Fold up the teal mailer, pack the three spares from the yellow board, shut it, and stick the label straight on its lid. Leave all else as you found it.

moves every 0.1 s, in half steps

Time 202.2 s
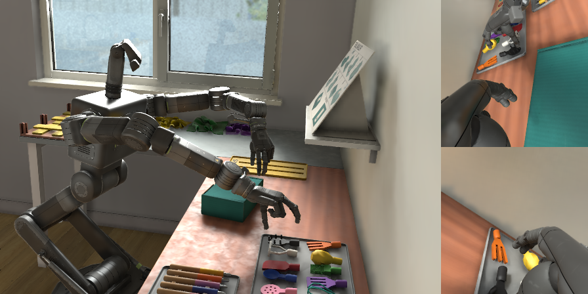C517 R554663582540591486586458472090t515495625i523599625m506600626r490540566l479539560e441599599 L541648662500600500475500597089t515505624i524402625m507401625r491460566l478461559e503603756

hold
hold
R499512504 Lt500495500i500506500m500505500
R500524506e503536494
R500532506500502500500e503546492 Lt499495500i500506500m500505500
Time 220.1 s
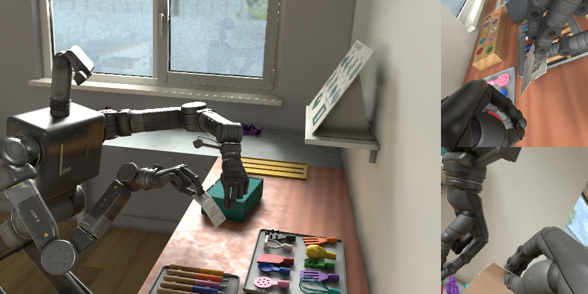C517 R491633568579550464546414480000t515540624i523550625m507552625r490543556l478542551e394678548 L514648581500600500480500598000t515459624i523450625m506450625r490459561l479460555e481603677

B488569512
B489567511
B490566511
B490564511
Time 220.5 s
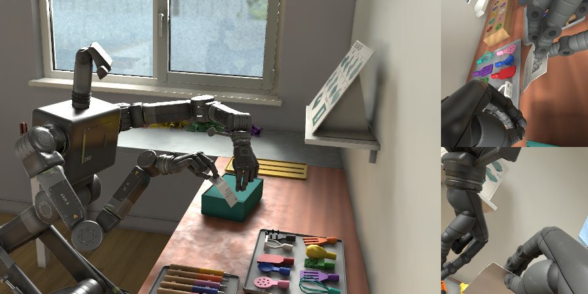C517 R501633601580550467547414481000t515540624i523550625m507552625r490543556l478542551e406678577 L524647615499600500477500597000t515459624i523450625m506450625r490459561l479460555e488603709

B490561511
Rt501510497i499493497m499493497 B490558510
B491553509
B492548508
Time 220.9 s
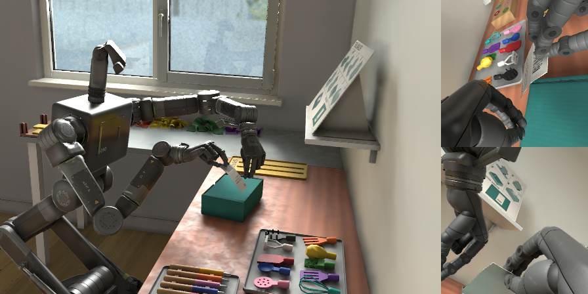C517 R510633630581550469547414483000t515540624i524550625m506551625r490543556l478542551e414679603 L531648645499600500474500596000t515459624i523450625m506450625r490459561l479460555e492603737

B493541507
Rt501511496i498495498 B495534506
B496528505
B497520504
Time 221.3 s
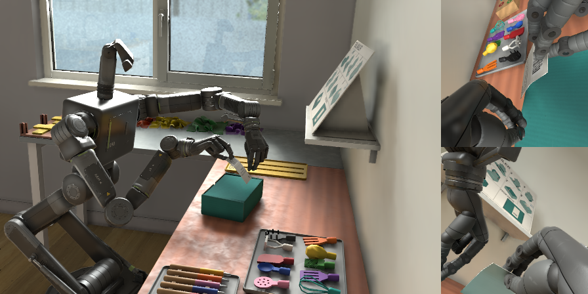C517 R514633646581550471548414484000t515540624i524550625m506551625r490543556l478542551e419679619 L535647661499600500472500596000t515459624i523450625m506450625r490459561l479460555e495603754

B497514502
hold
hold
hold
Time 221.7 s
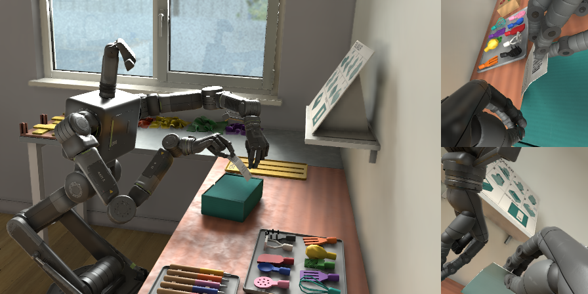C517 R515633651581550471548414484000t515540624i524550625m506551625r490543556l478542551e420679623 L536647667499600500471500596000t515459624i523450625m506450625r490459561l479460555e495603758

hold
hold
hold
hold
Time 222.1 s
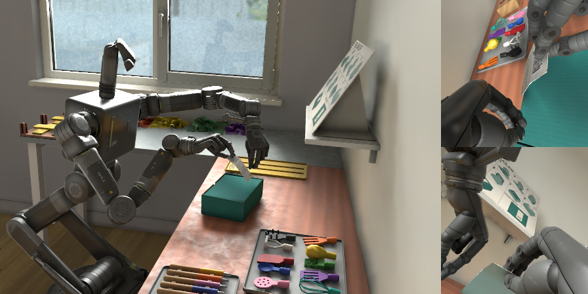C517 R515633651581550471548414484000t515540624i524550625m506551625r490543556l478542551e420678623 L536648666499600500471500596000t515459624i523450625m506450625r490459561l479460555e495603759

hold
hold
R492510483500502500500e492498477 L494502477500504500500
R487522470501506499500e482496459 L490504456500508500500
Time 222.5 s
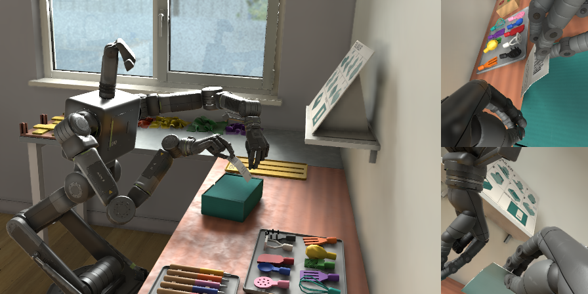C517 R514635649581550470548414483000t515540624i524550625m506551625r490543556l478542551e420678622 L536648664499600500473500596000t515459624i523450625m506450625r490459561l479460555e496604758

R486536469e473502462 L485508439501508499500
R487540482e472510480 L482506439
R486540497e470516493 L481508443499502499500
R484534504e473516498 L482506445
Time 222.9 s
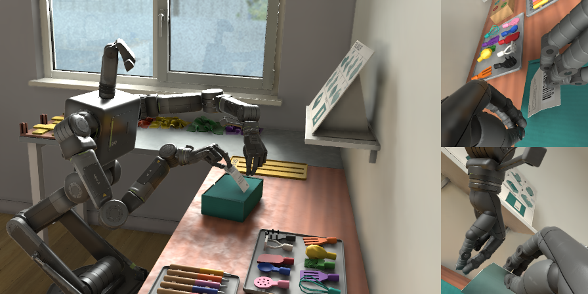C517 R512643646581550470547413482000t515540624i524550625m506551625r490543556l478542551e415680616 L533650653500600500476500597000t515459624i523450625m506450625r490459561l479460555e496604747

R482530507e475514503 L482506445
R480528508e477514503 L482506448
R486516506e486508503 L486504466
R491506503e494504500
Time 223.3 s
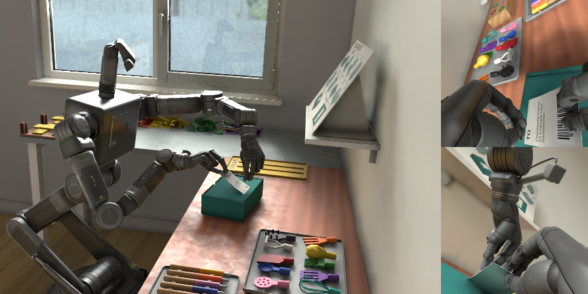C517 R509647647581550469547414482000t515540624i524550625m506551625r490543556l478542551e410683617 L530651644500600500476500597000t515459624i523450625m506450625r490459561l479460555e495605739

hold
hold
hold
hold
L499498499
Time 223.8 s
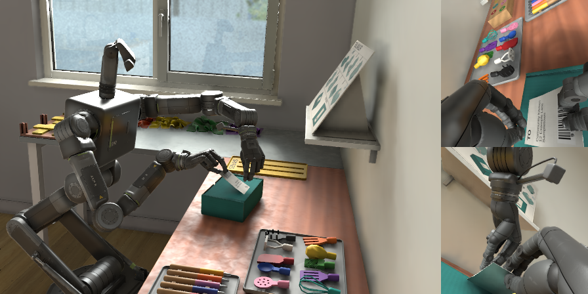C517 R509647647581550469547414482000t515540624i524550625m506551625r490543556l478542551e410683616 L531651644500600500476500597000t515459624i523450625m506450625r490459561l479460555e495605739

L499496499
L497496497
hold
L497498500
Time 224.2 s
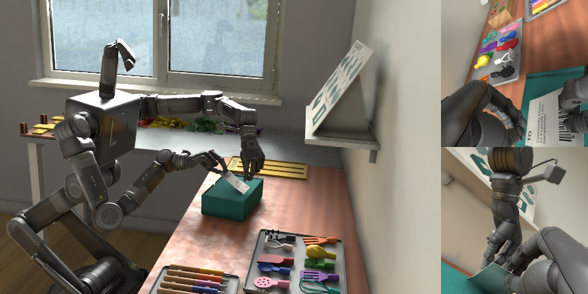C517 R509647647581550469547414482000t515540624i524550625m506551625r490543556l478542551e410683616 L531651644500600500476500597000t515459624i523450625m506450625r490459561l479460555e495605739

hold
hold
R496502504 L480502500500514500500
R493506507500498500500 L463508497500528500500
R489516508 L452512494500538500500
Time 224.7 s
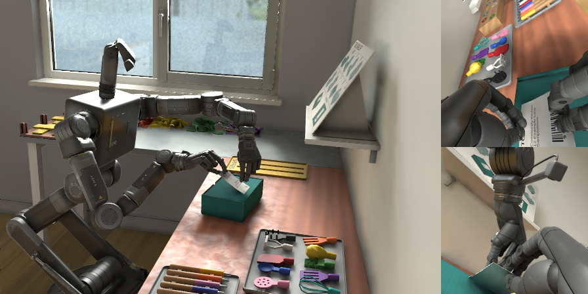C517 R509648648581550470547414482000t515540624i524550625m506551625r490543556l478542551e409683617 L526652643500600500488500599000t515459624i523450625m506450625r490459561l479460555e496606739

R486522506 L455514494500538500500
R489522503503500506500 L465520496500530500500
R494516500506500514500 L479528498500520500500
R499512501507500518500 L487532501500514500500
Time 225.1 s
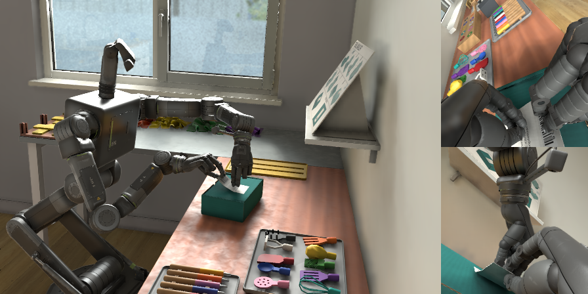C517 R507653649578556471552417480000t515540624i524550625m506551625r490543556l478542551e407685617 L521657642500600500506500600000t515459624i523450625m506450625r490459561l479460555e496611738

R500512500506500520500 L492532500500512500500
R500506500508500523500e523490506 L503522497500510500500
R500500500511500528500 L514516494503508500500t501492497i499503499m499503498
R504498499513500533500 L521516493503508500500t502482493i498508497m499508495
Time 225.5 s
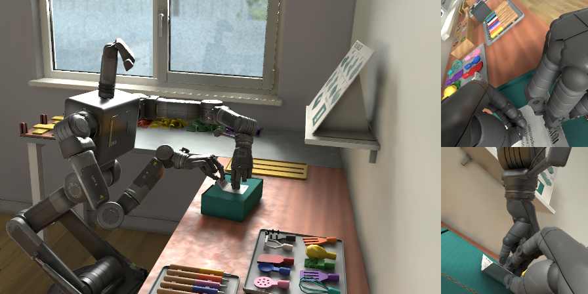C517 R507655649567570475565428476000t515540624i524550625m506551625r490543556l478542551e411683619 L522659642500600500513500599000t515458624i523450625m506451625r490459561l479460555e495614736

R507500499513500533500e547472502 L526516492501508499500t503473487i496513494m499512492r500499498l500500499
R506500500511500531500e550464488 L527514493500508500500m499511493r500499497l500499498
R504500499510500530500t503511496i498494497 L527516493501508499500
R503500500507500521500 L520516497r500499497l500499498
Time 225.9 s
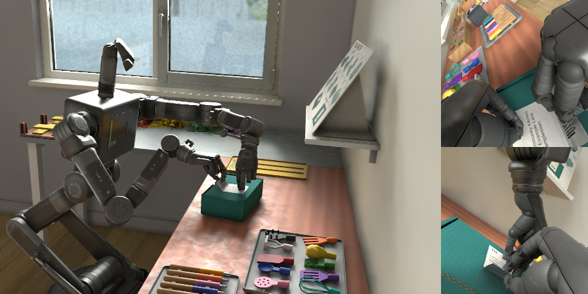C517 R507656648552583481578445471000t515539624i524550625m506551625r490543556l478542551e420677618 L525659640500600500519500598000t513457624i518450625m505453623r490458558l478459553e494615729

R500500500504500510500 L511516500501502499500i502514494l500499498
R500500500
hold
hold
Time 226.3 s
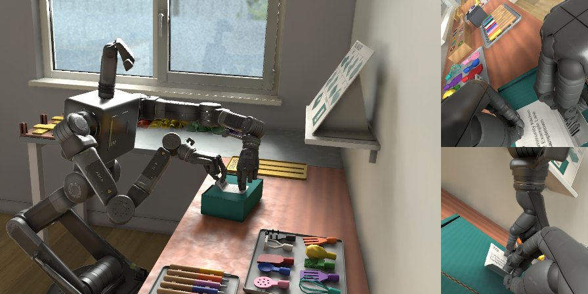C517 R507656648550585482579447470000t515539624i523550625m506551625r490543556l478542551e421677619 L526659640500600499520501598000t514457623i519450625m505453623r490457556l478458551e494615728

R503498500504500513500t501506498i499497499m500497498
R504498499510500524500t499500500i500501500m500500501
R507498499511500531500t500499500m500501500e540472512
R507500499513500533500t500499500i500502500m500502500e540464500
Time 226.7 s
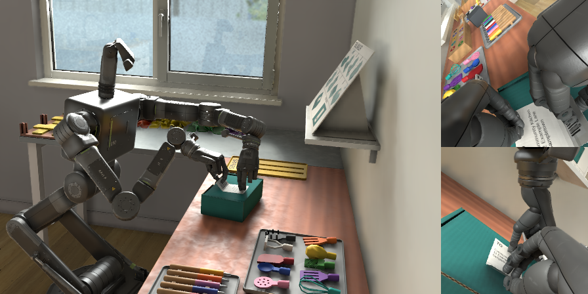C517 R508656648536592487587462468000t514537624i523551625m506552625r490543556l478542551e426674621 L526659640500600499520501598000t514457623i519450625m505453623r490457556l478458551e494615728

R506500497513500533500t501498500i500502500m500503500e541456490
R506500497513500533500t501498500i500503500m500503500e538452485
R504500499513500533500t501493500i501510500m500510500r500499502l500499503e537452483
R500498500513500533500t501492500i500511500r500498506e534452486
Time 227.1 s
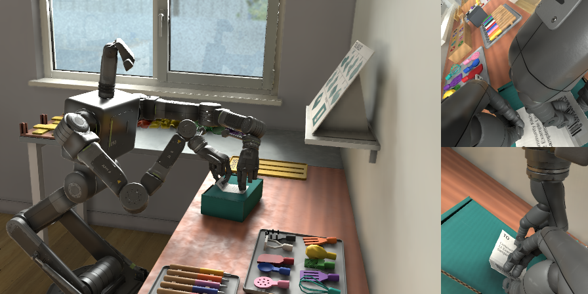C517 R508657648517598494592482466006t515535624i524555625m506556625r490543557l478542551e433665618 L526659639500600499520501598000t514457623i519450625m505453623r490457556l478458551e494615728

R494498503510500530500t501492500i500508501r500499505l501498506e528456486
R489494506510500524500t501492500i500502501m500502501l500499504e521460485
R480492508506500514500t500491500r500500502l500500503e510472484
R479492507503500506500t500499501r500500502l500500502e502486484
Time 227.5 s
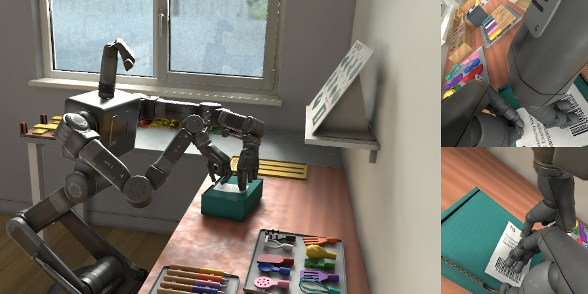C517 R505657650500600500594500465021t515526624i524562626m506562625r490541562l478540557e437657615 L526659639500600499520501598000t514457623i519450625m505453623r490457556l478458551e494615728

R480496506t500504501e497494486
R482498507r500500502e497496486
R487498504l501500501
Rr500500502
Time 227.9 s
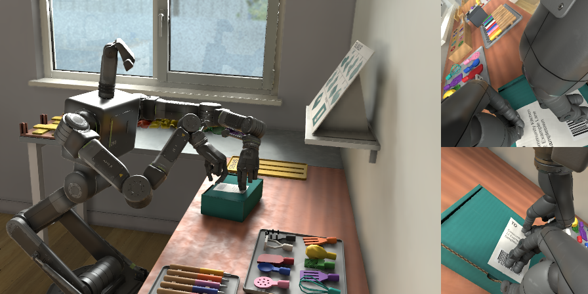C517 R502657651500600500594500465017t516530625i524562626m506562626r490541564l478540558e437656613 L526659639500600499520501598000t514457623i519450625m505453623r490457556l478458551e494615728

Rr500499501
Rr500499501l500499501
Rr500499501
hold
hold
R501498501
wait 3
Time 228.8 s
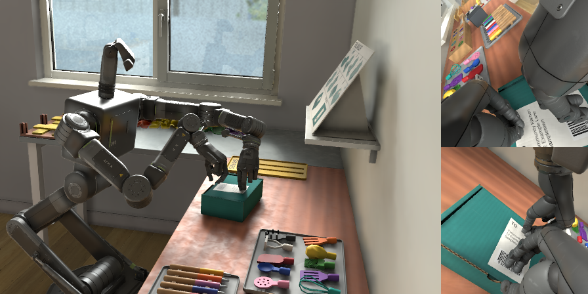C517 R502656651500600500594500465017t516530625i524562626m506562626r490540566l478539560e437656613 L526659639500600499520501598000t514457623i519450625m505453623r490457556l478458551e494615728

R490486462499492499500t499507500i500493500m500494500e483478449
R482476428500482497500e464458404
R488474416500464497500t499507499i500493499e450462395
R500486435501450496500t500507499i500493499m500494499e450482423
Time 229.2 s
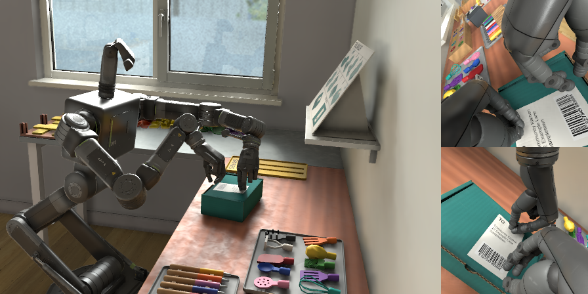C517 R500653640501600500597499476004t515537625i524555626m506557626r490540566l478539560e432651600 L526659639500600499520501598000t514457623i519450625m505453623r490457556l478458551e494615728

R513494448501440496500t500506500m500494500
R517498455501438496500t500504500
R519496456501438496500i499498500m500499500
R519498459501440493500t501507497i499496499m499496498r500500499l501501499
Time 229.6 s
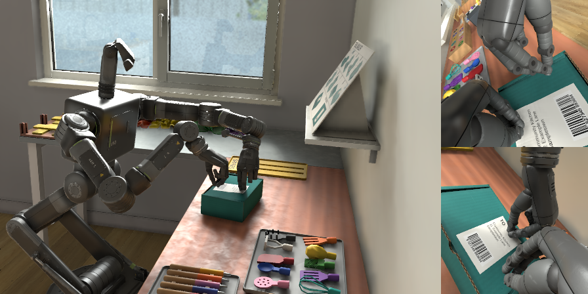C517 R503653631503600502598496517000t515541625i524551626m507552626r490540566l478539560e424649591 L526659639500600499520501598000t514457623i519450625m505453623r490457556l478458551e494615728

R520498458501438493500t501512496i498493498m499494497r500500497l501500497
R519500459501440493500t501511496i498494498l501501497
R517510463500448494500t501503499i499498499m500499499r500500497
R511526472500458494500r500500497l500500498
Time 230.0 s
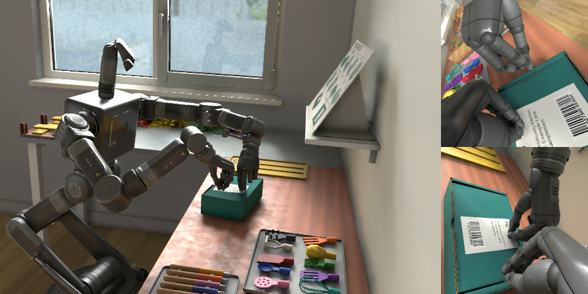C517 R507653623506600505584492554000t515543624i523550626m506551625r490540563l479540557e422648588 L526659639500600499520501598000t514457623i519450625m505453623r490457556l478458551e494615728

R506538486500474497500t501503499m500499499l500500498
R503538494t501504499r500501498l500501498
R500524500l500501499
hold
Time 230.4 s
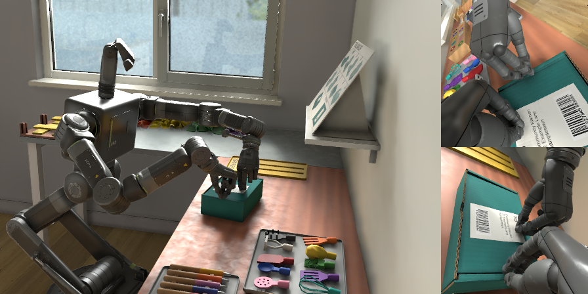C517 R508659621507600506577491563000t515542624i524551625m506551625r490541561l479540555e421650588 L526659639500600499520501598000t514457623i519450625m505453623r490457556l478458551e494615728

Rt501509497i499495498m500496498
Rt502514495i498493497m500493497r500501499l500500499
Rr500501498l500501498
Rr500501497 L500516503503490500500
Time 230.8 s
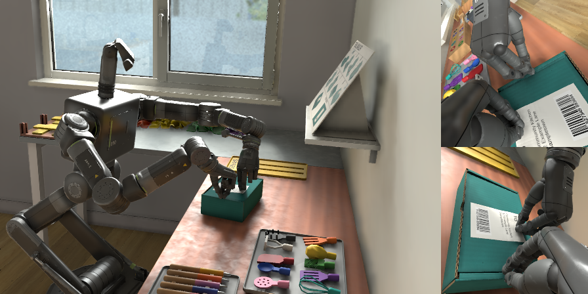C517 R508659621507600506577491563000t515544624i524550625m507550625r490542560l478541554e421650588 L526659639500600499520501598000t514457623i519450625m505453623r490457556l478458551e494615728

Rl500501498 L499514504503476500500e506492525
Rr500501498 L496514504501464499500e510484535
Rt501512495 L494512506501460499500
Rm499495497 L491510506500458500500
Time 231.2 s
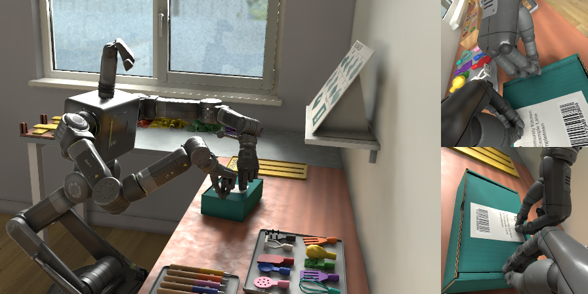C517 R508659621507600506577491563000t515544624i524550625m507550625r490542557l478542552e421650588 L526659640500600500503500600000t514457623i519450625m505453623r490457556l478458551e495612733

L490510504500458500500
Rt501513495r499500499l500500499 L483508506501470501500
L470508510501490501500
L460510514501506501500
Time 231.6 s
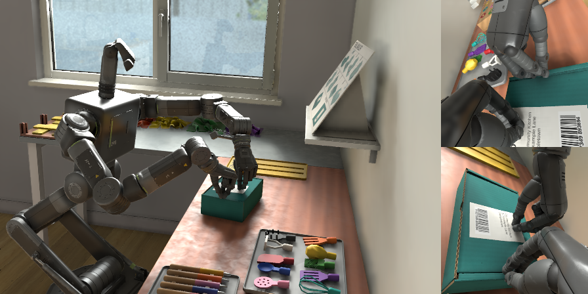C517 R508659621507600506577491563000t515544624i524550625m506550624r490543556l478542551e421650588 L524659641500600500480500598000t514457623i519450625m505453623r490457556l478458551e496608738

L456510515500516500500
L455510517501520501500e503504520
Rr500501500 L455510520501522501500t504475488m500510495e503502520
L456510521503522500500
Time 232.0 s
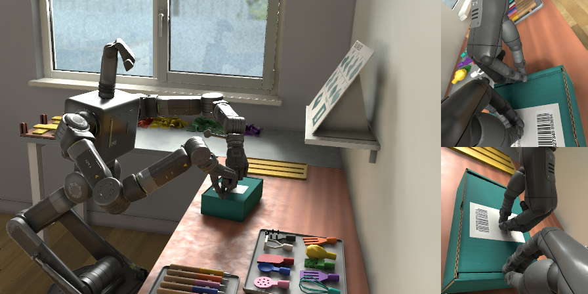C517 R508659621507600506577491563000t515544624i524551625m506550624r489543556l478542551e421650588 L516659643500600499492501600000t514457623i519450625m505453623r490457556l478458551e496608743

R500506503 L456510521503520500500
L455510520501520501500t504479490i501512495m501507496r499499498l500500499
L456508521501522501500t503487494i503507497m501503498l500499498
L463508517501518501500t502496498i504503499m501499500r500499498
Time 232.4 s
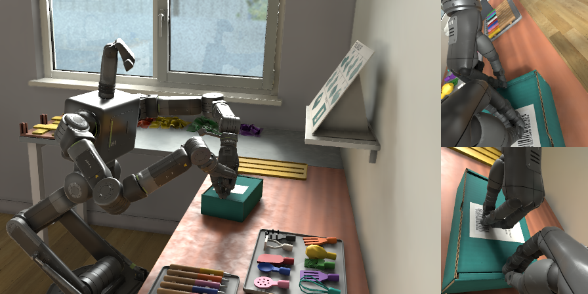C517 R508659621507600506577491563000t515544624i524551625m506550624r490543556l478542551e421650588 L508659647501600499506501600000t515457623i521450625m506453624r490457555l478458550e496609747

Lt500500499i503500500m500497501r500499500l501500500
Lt499500499m500498501r500501502l501501502
Lt499500499r500502504l501502504
Lr500502504
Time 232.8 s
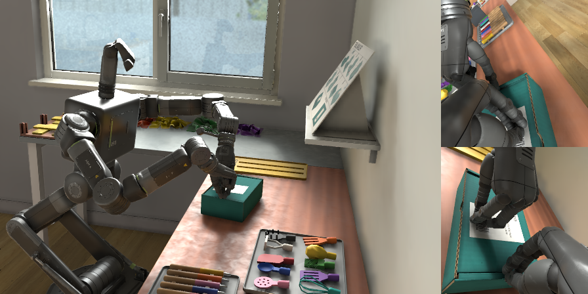C517 R508659621507600506577491563000t515544624i524551625m506550624r490543556l478542551e421650588 L506659647500600499510501599000t515459623i524451625m505451625r490457556l478458551e497610748

Li500499500r500501502
L499506504501504501500t500504500i501494501m500494501r500500502l500500502
L500506503501508501500t499513501i501484502m500484502r500502503l500500502
L500506503503508500500t499519501i502479501m500478502r500501507l501502504
